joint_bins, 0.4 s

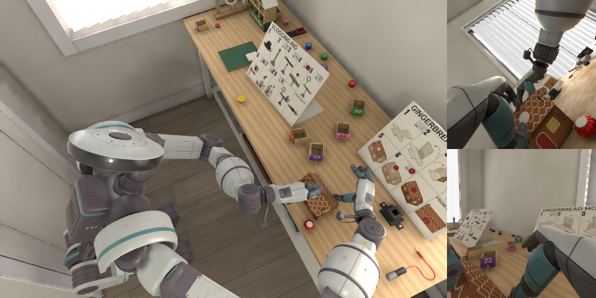R joints -39 120 62 87 -2 27 124, 879 -253 843, 8 68 -73, 82 37 43, 114, tips 21 -9 153, 30 125 155, 6 125 154. L joints 88 5 -66 115 -24 -85 45, 733 -235 860, 75 -1 -67, -63 33 -71, 24, tips 24 -27 133, 25 -88 135, 9 -54 93. Torso joints 221. Base. Camera 330 -528 1915, 15 50 -85, 90 -42 -9

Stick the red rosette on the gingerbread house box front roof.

128 128 128 128 128 128 128 246 128 128 128 128 128 128 128 128 128 135 129 125 141 137 121 109 51 128 128 128 128 128 128 128 128 128 128 128 128 128
